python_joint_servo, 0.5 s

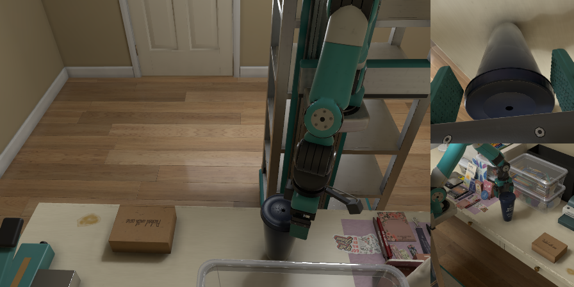R joints 20 31 115 0 34 88, 620 -240 181, 0 0 -100, 95 -30 0, 92. Torso joints 685. Camera 1154 -386 871, -75 -7 -66, -6 100 -4
arm.servo_j([0.343, 0.541, 2.009, 0.003, 0.594, 1.528])
arm.gripper.move(0.092)
torso.move(0.685)

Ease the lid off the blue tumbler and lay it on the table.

arm.servo_j([0.336, 0.540, 2.011, 0.003, 0.593, 1.535])
arm.gripper.move(0.090)
